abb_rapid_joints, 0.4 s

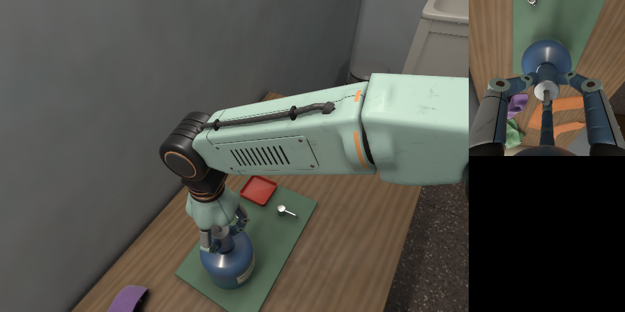R joints 10 31 74 2 66 -154, 559 -94 172, 0 0 -100, -81 59 0, 31, tips 0 -23 146, 19 12 146, -21 13 146. Torso joints 224. Camera 397 159 706, 26 -63 -73, -96 -26 -12
MoveAbsJ [9.5,30.5,73.6,1.7,66.3,-154.1], vmax, fine, tool0;
g_MoveTo 31.0;
Set_thumb [0.0,-23.1,145.9];
Set_index [19.3,11.7,145.5];
Set_middle [-21.0,13.2,145.8];
Set_torso [224.1];

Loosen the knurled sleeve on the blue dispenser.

MoveAbsJ [9.5,30.6,73.1,1.7,66.5,-165.1], vmax, fine, tool0;
g_MoveTo 34.9;
Set_thumb [0.0,-26.5,146.0];
Set_index [21.6,13.1,145.8];
Set_middle [-23.6,14.3,146.2];
